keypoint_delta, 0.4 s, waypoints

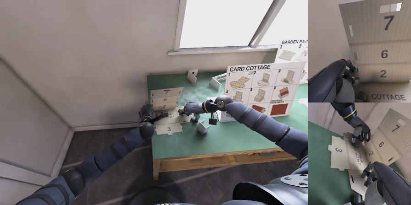R 189 591 397, -9 99 5, -89 -10 44, 27, tips 16 17 107, 16 76 108, 6 43 74, -10 40 66, -22 39 60. L -1 580 438, 37 79 49, 48 29 -83, 27, tips 17 -18 106, 16 -76 108, 6 -44 75, -10 -40 66, -22 -39 59. Base. Head -10 49. Camera 590, 0 75 66, 100 0 0

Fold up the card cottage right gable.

R492498504496500499504501496t500500499i500500500m500500500r500499500l501499500 L501505500501501498497497505t498501499i500501499m500500500r500500500l500500501 B500500500
